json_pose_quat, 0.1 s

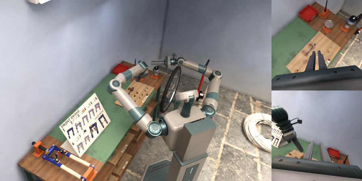R 724 -71 328, 47 86 -17, 88 -48 -2, 25. L 688 84 190, 43 -7 -90, -4 -100 6, 11. Base. Camera -853 865 1568, 67 -34 -66, -40 -92 6
{"right": {"position": [0.724, -0.071, 0.328], "rotation": [0.332, -0.662, -0.385, -0.550], "gripper": 0.025}, "left": {"position": [0.688, 0.084, 0.190], "rotation": [0.034, 0.975, -0.014, 0.220], "gripper": 0.011}, "base": [0.000, 0.000, 0.000]}

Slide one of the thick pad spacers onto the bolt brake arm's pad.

{"right": {"position": [0.727, -0.060, 0.279], "rotation": [0.350, -0.639, -0.400, -0.556]}, "left": {"position": [0.678, 0.133, 0.242], "rotation": [0.050, 0.943, -0.063, 0.323], "gripper": 0.000}, "base": [0.000, 0.000, -0.001]}
